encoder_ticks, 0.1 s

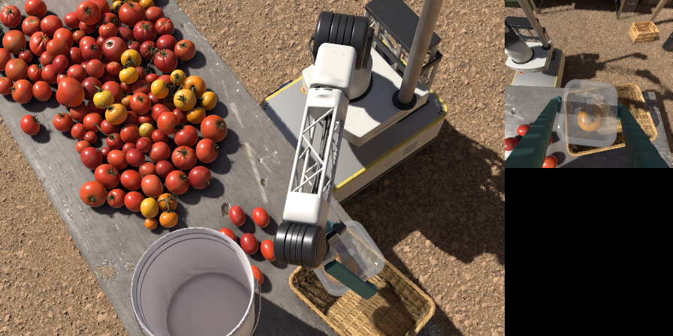R joints -43 31 66 16 98 -132, 580 635 224, -37 2 -93, 8 100 -1, 176. Torso joints 159. Camera 974 955 1895, -18 -38 -91, -82 56 -7
1558,2399,2803,2224,3161,542,176,159

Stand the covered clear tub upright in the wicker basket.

1528,2452,2708,2217,3216,490,169,160
